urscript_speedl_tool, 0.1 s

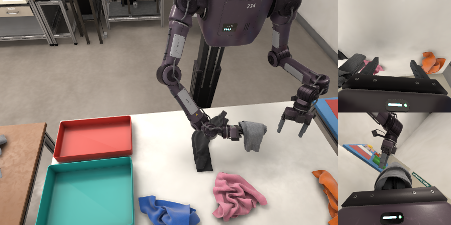R 430 855 560, 98 -18 -7, -18 -75 -64, 8. L 613 889 576, -10 91 -41, 97 0 -23, 90. Base. Camera 1873, 2 79 61, 100 -3 0

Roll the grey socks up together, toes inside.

speedl(in_tool([-0.005, -0.005, -0.003, 0.07, 0.05, -0.50]), a=5) # right
rq_move(238) # right
speedl(in_tool([-0.005, -0.014, -0.005, 0.23, 0.07, 0.67]), a=5) # left
rq_move(46) # left
set_base([0.000, 0.000, 0.00])
